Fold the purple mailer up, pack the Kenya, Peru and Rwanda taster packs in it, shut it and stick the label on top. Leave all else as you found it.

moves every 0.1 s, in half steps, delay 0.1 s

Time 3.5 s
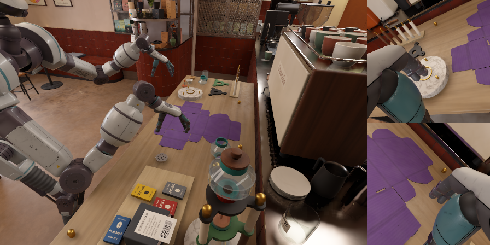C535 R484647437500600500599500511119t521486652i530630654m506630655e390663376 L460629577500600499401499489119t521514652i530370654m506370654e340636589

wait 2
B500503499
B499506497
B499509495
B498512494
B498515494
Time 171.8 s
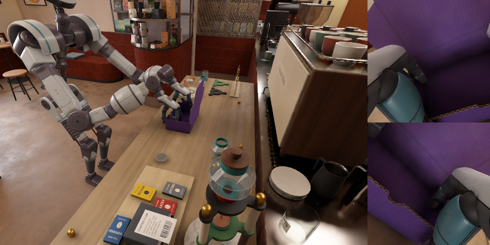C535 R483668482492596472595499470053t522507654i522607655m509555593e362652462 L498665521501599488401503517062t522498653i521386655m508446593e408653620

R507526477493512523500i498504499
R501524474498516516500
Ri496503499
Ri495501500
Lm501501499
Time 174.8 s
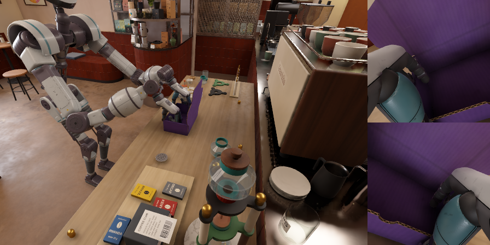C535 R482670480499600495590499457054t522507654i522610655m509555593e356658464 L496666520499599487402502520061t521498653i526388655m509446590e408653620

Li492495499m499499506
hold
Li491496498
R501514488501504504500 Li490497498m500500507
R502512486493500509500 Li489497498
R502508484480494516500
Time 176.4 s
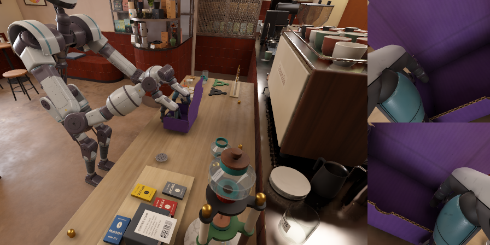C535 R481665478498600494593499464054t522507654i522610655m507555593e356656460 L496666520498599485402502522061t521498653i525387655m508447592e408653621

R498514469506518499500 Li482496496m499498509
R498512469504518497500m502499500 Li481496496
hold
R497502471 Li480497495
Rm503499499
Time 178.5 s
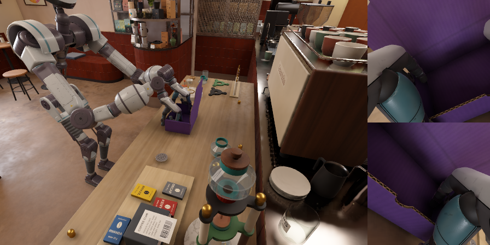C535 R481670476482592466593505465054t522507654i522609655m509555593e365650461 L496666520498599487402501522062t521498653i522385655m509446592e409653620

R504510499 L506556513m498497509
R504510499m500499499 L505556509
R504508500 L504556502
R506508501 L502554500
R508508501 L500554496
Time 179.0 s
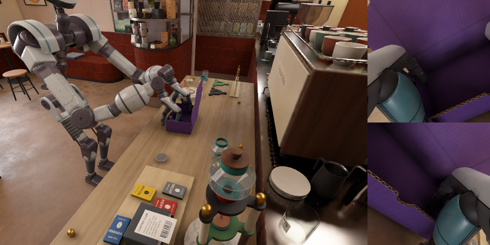C535 R481670477482592467593506465054t522507654i522609655m509554593e365650462 L496666520499599487402502521062t521498653i521385654m508446593e408653620

L499554494i482500496m499497508
Ri499500499m500501500 Li483501497
hold
R506508499500500502500i500501500 Li484502497
Rm500500501 Li485503497m498497507
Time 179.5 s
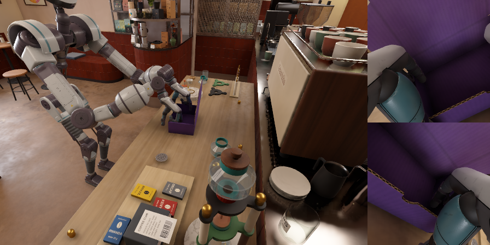C535 R481670477482593467593505464054t522507654i521609654m509554592e365650462 L496666519499599487402501519063t521498653i519383654m509446593e409653619

Li486503497
Li486504497m498497506
Li487504497
R504506499
hold
R504506499 Li488503498
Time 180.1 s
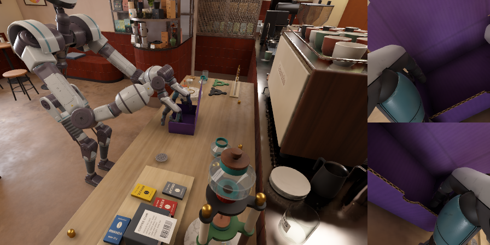C535 R480670477481592467593506464055t522507654i522610655m509555594e365650462 L496666519499599487402501519062t521498653i520385654m509446593e408653619

Rm499499500 Lm498497506
hold
Rm499499499 Li489504498m498497505
Rm500499499
L498550498501500512500
L498546500503504512500i489504499
L498542500503506512500
L498538500501508512500i490504499
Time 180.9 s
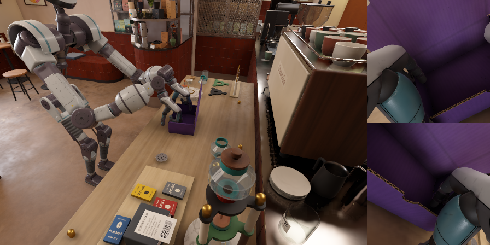C535 R481670477481592467593506464054t522507654i522610655m508554593e365650462 L496666520499599487402501521063t521498653i520385654m508446593e409653620

Rm501499499 L498534502501508512500
L498530502503508512500i491506499m499497504
L500528500503508510500i492506499m499497503e507492507
L500524500503508510500i493507499e507492507
L498520502501510510500m499497503
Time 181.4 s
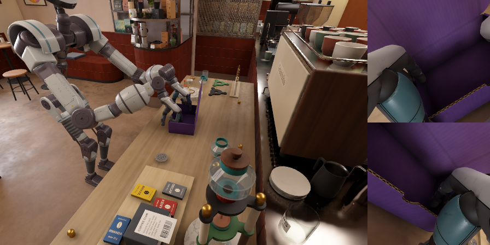C535 R481670477481593467593506464054t522507654i522610655m509554592e365650462 L496665520497599487404500529063t521498653i519384654m508446594e410651623

Rm500501501 L498516502501510508500i494508500m499497502
hold
Li495508500
hold
Li496507500m500499501
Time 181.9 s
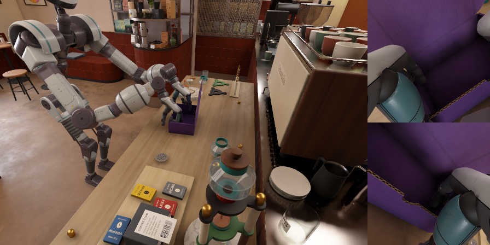C535 R481670477481592467593506464054t522507654i522610655m509554593e365650462 L496665521495599487406499533062t521498653i519386654m507444594e410651624

hold
R506502497500496500500 L498514498i497506500
R515498496500492498500 L498508498i497505500
R523492493500486498500 L499502496i497504500m501500500
R525490493500484498500e506484483 L497500492i498503500
R523484491500486496500 L497502492i498501500
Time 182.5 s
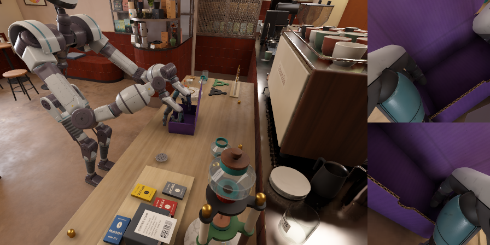C535 R485668476485593465596505472054t522507654i522610655m509554593e366648460 L496665520493599488406498533060t521498653i519391655m508444594e411650623

R519482492501488494500 L497508494i500497500m500501499
R511480493507490491500 L498516498i501496500
R503478490518494486500 L498522500i502496500
R498482486530500486500 L498528500m500501499
R496494483538502487500 L496534500
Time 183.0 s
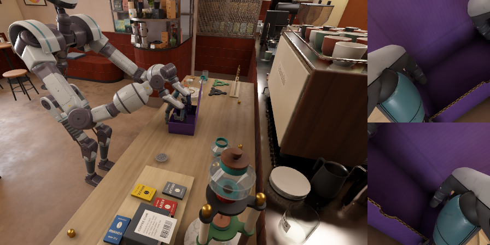C535 R488662474496597475598499478054t522507654i522610655m509554593e363648456 L496665520494599487406499533062t521498653i521387655m508445594e411651622

R500504484540502489500 L496540500m500501498
R502516486533504494500 L498546500
R503518490520504498500 L496550500m500502498
R505522495508504501500
R505522495 L496548500
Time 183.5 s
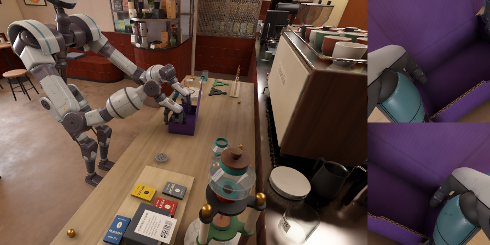C535 R487664473500600498597499475054t522507654i522610655m509554593e358652456 L496665520498599487406503533062t521498653i521386655m508445594e410651623

R505522495500502502500
R505524495 Lm501502497
R505522495502502502500m499500500
hold
hold
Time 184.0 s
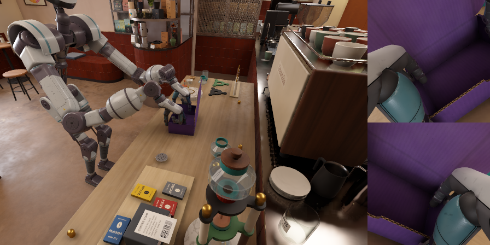C535 R487665472502600498597497474054t522507654i522610655m508554592e357653456 L496666520498599487406503533062t521498653i521386655m509445594e410652623

Rm500500501 Lm500502497
R504518499i500499500
R502504500t500503500i500496500
R500488504t500507500i500492500
R497468506t500510500i500490500 Lm500501497
R498450504t500510500i500489500
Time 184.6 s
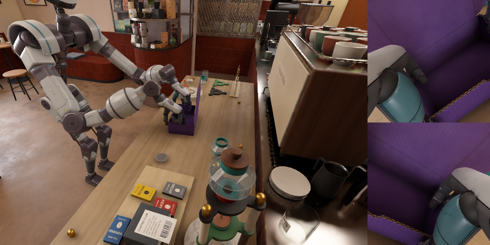C535 R486662473501600498596499474045t522513654i522602655m508555593e358653456 L497666520498599487406503533061t521498653i521386655m508446593e410652623

R496436498502500500500t500509500i500489500
R498430486505498495500t500509500i501489500e507478477 Lm501501498
R503444460513496479500t500509500i501488500
R508466434523494463500t500509500i500494500
R512488423530494451500t500504500i500495500
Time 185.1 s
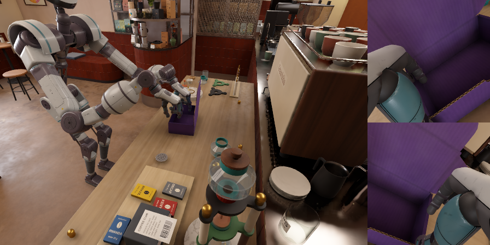C535 R486647467514599507596488476023t522526654i523586655m508554593e354651451 L496666519498599487406503533062t521498653i521386655m509446592e410651623

R516496419533496448500t500508498i501490498m500500498 Lm500501499
R521504428534502450500t500501500i500498500m501500500
R524508434538508452500t500503500
R529514443544514457500t501510498i501491498m500500499
R537518448545518463500t500502500i500501500m499500500 Lm500502499
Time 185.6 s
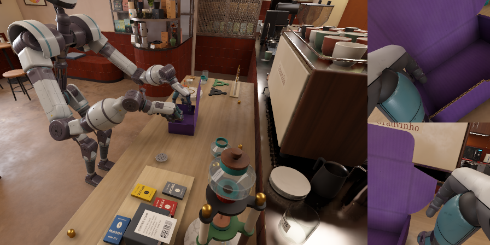C535 R492644452552578534584460464015t522533653i523582655m509554593e339662453 L496666520498599487406503533062t521498653i521386655m509445593e410652623

R555520458540518473500
R575520465529514479500t499495501m500500501
R586518476516508488500
R582516488
R560512518
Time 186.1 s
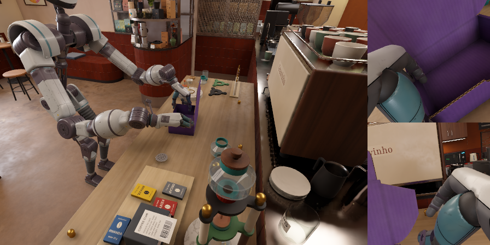C535 R509646445566561544574457448016t521532653i523583655m509554593e348661459 L497666520498599487406503533061t521498653i521386655m508446593e410652623

R535510543
R503510555 L494548499502502514500m500500499
R480508548
R459508537
R448508532
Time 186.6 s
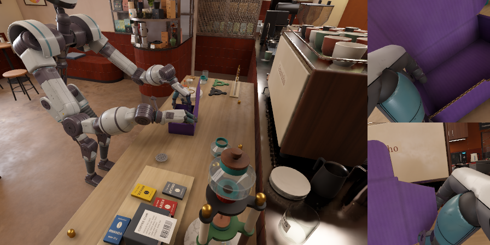C535 R507646456567561543573457448017t521532653i523584655m509554593e347665467 L496666520498599487406503534062t521498653i521386655m508446593e410651623

R451508540
R465506556i500499500e463526524
R492506567i500496500e480514516
R513508572e498502504
R536508565i501495499e518492498
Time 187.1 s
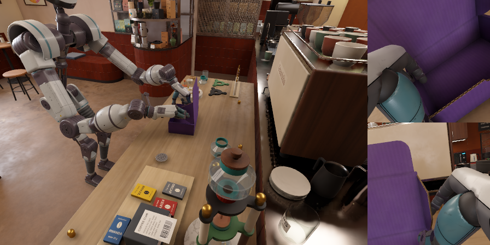C535 R499646469567561543573457447019t521532653i522588656m509554593e339670472 L496666520498599487406503533062t521498653i521386655m508446593e409651623

R552508555i501494499e531484490
R560506540i501495499e538476483
R558508523e540476489
R551508512e537480496
R543508507i499502500e531480492
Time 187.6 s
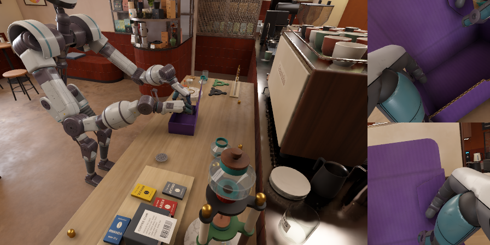C535 R511646479567561543573457448014t521532653i524579654m509554593e348666470 L496666520498599487406503533062t521498653i521386655m508446593e410651623

R530506504e520486488 Lm501501499
R518506498i499505501
Ri499506501
Ri499508502
Ri498509502
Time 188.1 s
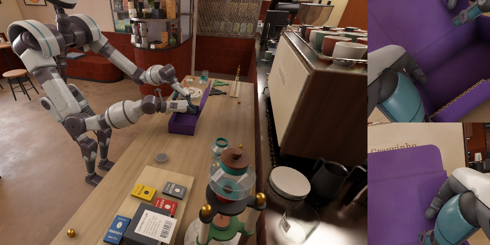C535 R513646479567561543573457448014t521532653i523579654m509554593e350664469 L496666519498599487406503534062t521498653i521386655m509446593e410652623

R494508497t500497500i498513502
R473508493t500494500i497517501
R448508483t500491500i497521500
R427506475t500489500i497522499 Lm500500498
R425504473493496505500t500488500i498520498
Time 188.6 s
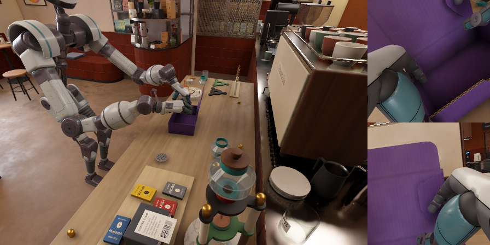C535 R501646476567561543573457448036t521522653i520603655m509554593e341668466 L496666519498599487406503534062t521498653i521386655m509445593e410652623

R436502482480486512500t500488500i499518497
R454500494468476518500t500490500i500513498 Lm500501499
R469500504459468521500t500494500i501506499
R480500514455464523500i502495501
R486500518455462525500i502491502 Lm499501499
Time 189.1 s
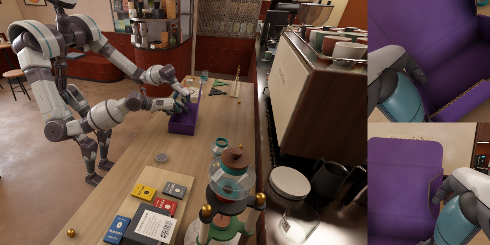C535 R490646476550579535586456476055t521511653i520618652m509554593e335657444 L496666520498599487406503534062t521498653i521386655m509445593e410652623

R490502519455460525500i502489502
R498504518459458525500i501492502 Lm500502499
R508508515461456525500i500495501
R518510514465454526500
R529514514471450525500
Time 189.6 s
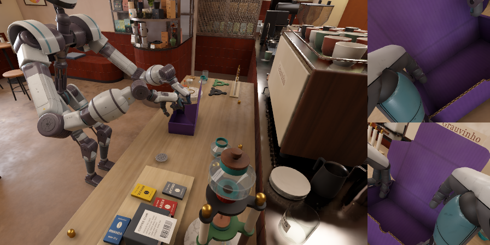C535 R488647480524596515594473522049t521510653i521606655m509554593e348638431 L496666520498599487406503533062t521498653i521386655m508446593e410652623

R539520513475448525500
R547534512479448526500
R549550512481452524500 Lm500501499
R539570509486464518500
R526586505491480509500
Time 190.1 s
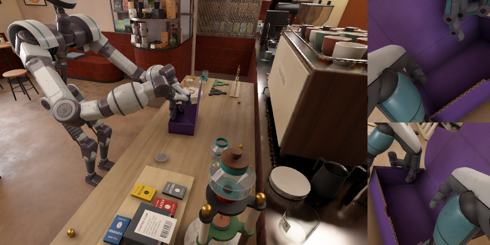C535 R496656483501600501579498561049t521510653i521606655m509554593e370625438 L496666520498599487406503533061t521498653i521386655m508446593e410651623

R512590499
R506586497 Lm501500499
R506568497
R506554499
R506540499
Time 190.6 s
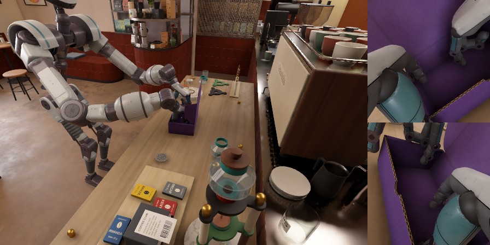C535 R497673483501600500577500564050t522509653i521605655m509554593e370630442 L496666519498599487406503534062t521498653i521386655m509445593e410652623

R504550499t500506500i500496500
R502556496t500513500i501490500m500500496 Lm500501498
R503558494t501517500i502487500 Lm500502497
Rt501514500i501491500
Rt501511500i501493500m500500496
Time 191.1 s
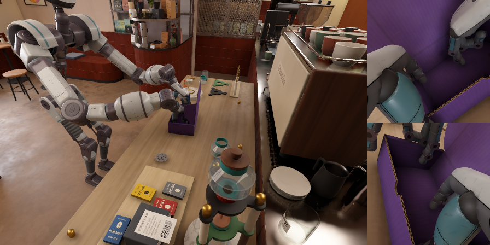C535 R498673483501600499577499564051t521508653i521604655m509554589e371630443 L496666520498599487406502534062t521498653i521386655m509445594e409651623

Rt501509500i501495500m500500496
Rt501507500i501497500m500500496 L500544496t500498500i500501500
Rt501506500i501498500m500500497 L499530494t500494500i500504500m500501498
Rt501505500i501499500m500500499 L495512491t500491500i500508500m500501499
Rt501505501m500500502 L493490489t500489500i500510500
Ri500501501m500500503 L493468489t500489500i500511500
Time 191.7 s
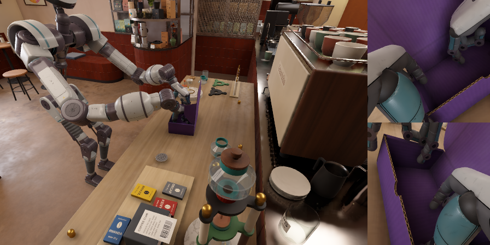C535 R498673483501600500577499564052t521506652i521603654m509555584e371630443 L494665520495599488406499533053t522492653i521392655m509445594e410652623

Ri500501501m500500504 L498442498500500504500t500489500i500511500
Rm500500503 L503432510496498498500t500490500i500511500
Rm500500503 L518442530486490484500t500491500i501511500
Ri500501500 L535458545473482473500t500491500i501511500
Rt499504500 L542478552466476466500t500491500i501506500e441542567
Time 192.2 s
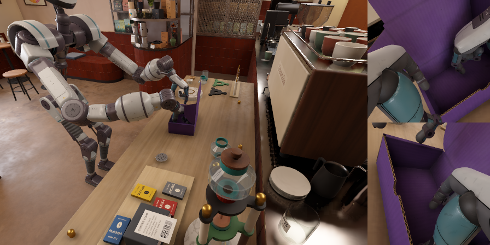C535 R498673483501600500577499564051t522507653i522603654m509554589e371630443 L494650523502598481405507529029t522477653i522408655m509446593e409651627

Rm500500501 L546488552462476463500t500492500i501506500
L547498546458476467500t500497500i500504500
L547506540451476472500t500501500i500501500
L550512532446476477500t501493498i501509498m500500498
L555520525448478483500t500499500i500501500m499500500
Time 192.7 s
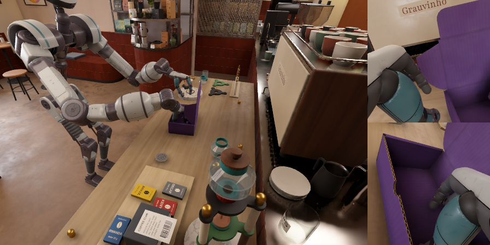C535 R498673483501600500577499564052t522507653i522603654m509554590e371630443 L505644534534581452408539500019t521470653i523415655m509446593e390665635

Rm500500501 L571522513455482488500t500496499i500505499m500500499
L585522500467486492500t500491498i501509498m500500497
L590520489482492496500t499501500i499497500m500500501e520496452
L581520478i499495501e537484460
L552516458e527488457
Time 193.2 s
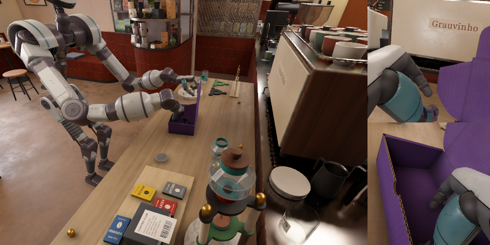C535 R498673483501600500577499564052t522507653i522603654m509554591e371630443 L523646536546561435412543478009t522463652i524422654m508446591e389667625

L517514444500498500500t500503501e506502448
L483510445
L462512461
L448510480e462522499
L441510487e465518520
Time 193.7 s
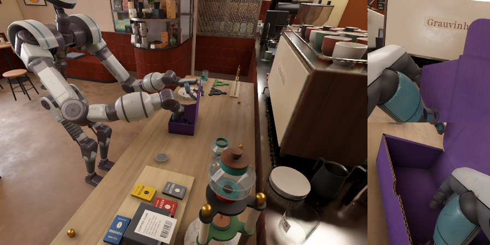C535 R498673483501600500577499564052t522507652i522603654m509554591e371630443 L521646525547561436413543477016t521468653i523416655m508446593e386670617

L442510477e472514519
L449510455e476514497
L468508436e499502488
L485508424i501505499e527486491
L511508425i501506499e546474490
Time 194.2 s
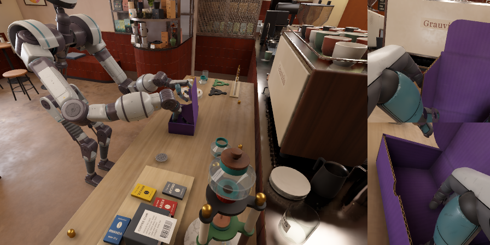C535 R498673483501600500577499564052t522506652i522603654m509554591e371630443 L508646518547560436413543476019t521468653i522412655m508446593e383672618

L527510427i501507499e546474473
L540512440e547472476
L544510453e550470488
L546508469e543472491
L543510477i500498500e530480486
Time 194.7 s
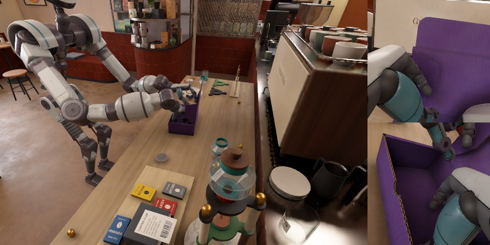C535 R498673483501600500577499564052t522507652i522604654m509554591e371630443 L513646503547561436413543477014t521468653i523420654m508446593e394665613

L528510485
L517510492i499495501
L511510495i499494502
Li499493502
Li499493502
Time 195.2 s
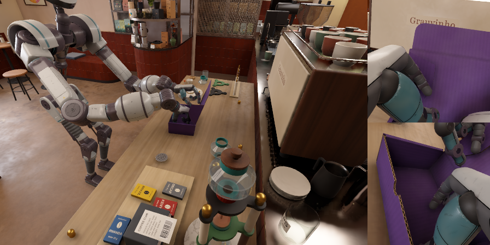C535 R498673483501600500577499564052t522507652i522604654m509554591e371630443 L517646501547561436413543477014t521468653i523420654m508446593e396663611

Li499493501
Li499492501
hold
L499510506i498492501
L481510520i498491501
L459510537
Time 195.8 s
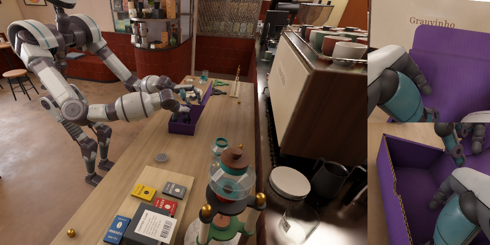C535 R498673483501600500577499564052t522507652i522604654m509554591e371630443 L515646502547561436413543477016t521467653i523416655m508446593e395665613

L443510553e458526563
L440498549510502497500e469516571
L445478534528506487500i499500500e498494566
L455454509543508479500i500502500e528474550
L463442491552508474500i500503500e550460534
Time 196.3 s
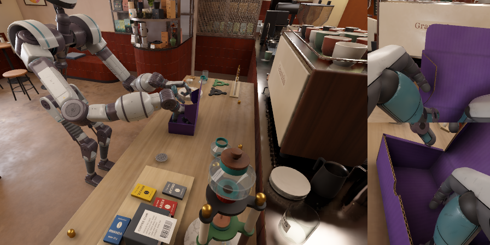C535 R498673483501600500577499564052t522507652i522603654m509554591e371630443 L499641513551566444416553487019t521468653i522411656m508446593e391666628

L471432476556508473500i500504499
L480426467558510475500i500504499
L489420456557508477500
L498416449553508478500i500502500e591422465
L505422446547506482500e582424458
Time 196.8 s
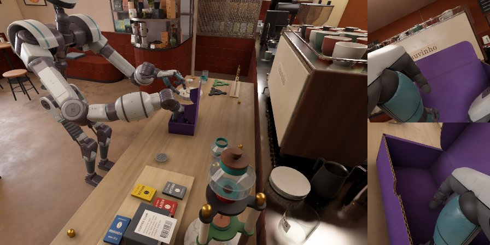C535 R498673483501600500577499564052t522507652i522603654m509554591e371630443 L493623508563572472430569519017t521468653i522415655m508446593e410651625

L509434457538506485500e567434462
L508460469525504491500e542456473
L508486483512502497500e520480488
hold
hold
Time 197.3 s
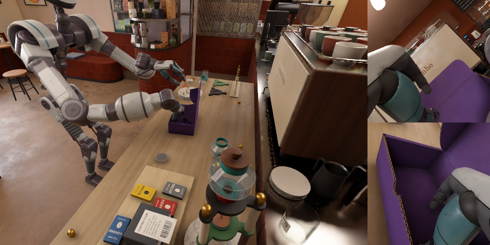C535 R498673483501600500577499564052t522507652i522603654m509554591e371630443 L494610501570571487438568538017t521468653i523416655m508446593e419641619

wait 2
L510508497500500500500
Lt500501501i500498501m500500501
Lt500511502i500487502m500499514
Lt500527503i500471502m499488538
Lt500537500i503466500m497453556
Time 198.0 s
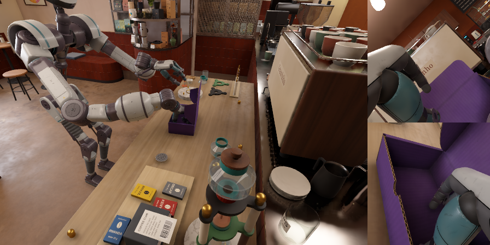C535 R498673483501600500577499564052t522507652i522603654m509554591e371630443 L494610501570570487438569538034t521478656i522402657m508445608e419641620

Lt501536496i507469496m497428546
Li506481496m499436523
L509508495i505490498m500468504
Li502496499m501488499
hold
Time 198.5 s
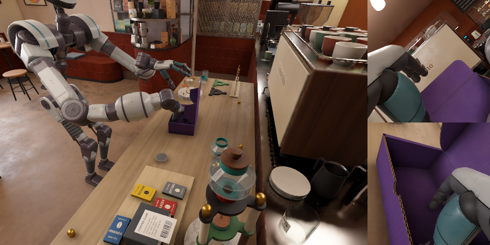C535 R498673483501600500577499564052t522507652i522603654m509554591e371630443 L494610501570570487438569538119t522514652i530371654m506374654e419641619

Lm500496500
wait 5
L513508496t500497501i500503501m500501500
L523504495t500491501i500507501m500504500
L535500492t500488501i500510501m500508500
L542498489t500487500i500511500m500510500
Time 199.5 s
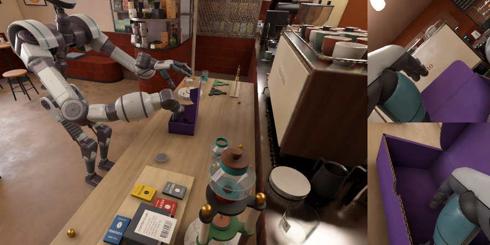C535 R498673483501600500577499564052t522507652i522603654m509554591e371630443 L496609500570570487438569538110t522506653i530377655m506373654e420640619

L544500489t499488500i500510500m500511500
L546498490t499489500i500510500m500511500
L548500490i500510500m500511500
L548502490500500502500t500494500i500505500m500511500e515480492
L548504488501500504500i500505500m500505500
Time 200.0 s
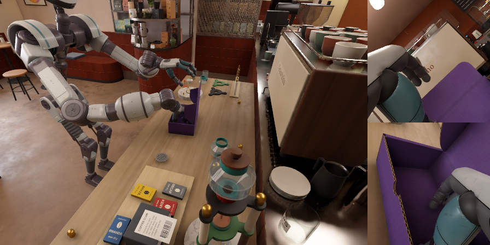C535 R498673483501600500577499564052t522507652i522603654m509554591e371630443 L504607499570571487438568538082t521492653i530392655m506389654e423637616

L552506488501500504500t500499500i500501500m499500500
L552510488501502504500t500493500i500506500m500501500
L554512488500502504500t500499500i500501500
L554514488t500495500i500503500
L546532490499500496500t500503500i500498500m500502500
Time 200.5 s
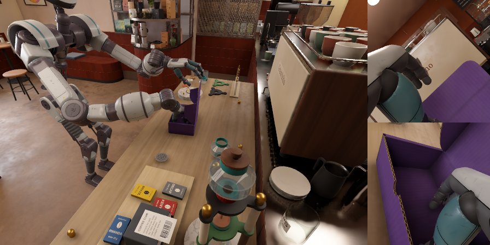C535 R498673483501600500577499564052t522507652i522603654m509554591e371630443 L515607497567573487436566538072t521487653i530396655m506393654e426632612

L535550492498498484500e483524506
L523562495494498469500
L515558496493500459500
L507546495493502461500
L507532495494500467500
